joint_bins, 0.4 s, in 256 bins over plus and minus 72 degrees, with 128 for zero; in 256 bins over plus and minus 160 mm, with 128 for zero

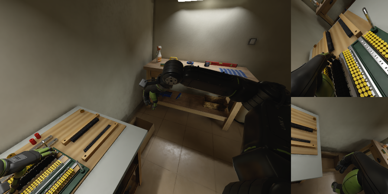R joints 108 69 -91 119 75 -77 51, 468 -285 262, -1 0 -100, 100 0 -1, 30, tips 15 24 124, 24 69 125, 6 69 125, -10 40 66, -21 39 59. L joints 99 54 -121 96 91 -28 -11, 537 244 58, 10 11 -99, -65 76 2, 96, tips 13 32 111, 21 -126 111, 4 -123 113, -13 -120 114, -28 -113 96. Torso joints 449. Base. Camera 101 -45 589, 73 -42 -54, -50 -87 0

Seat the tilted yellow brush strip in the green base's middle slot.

128 128 128 128 128 128 128 80 128 128 128 128 128 128 128 128 128 128 128 128 128 128 128 133 130 129 133 125 123 132 255 129 129 127 128 128 128 128 127 127 128 125 124 127 125 125 128 128 128 128
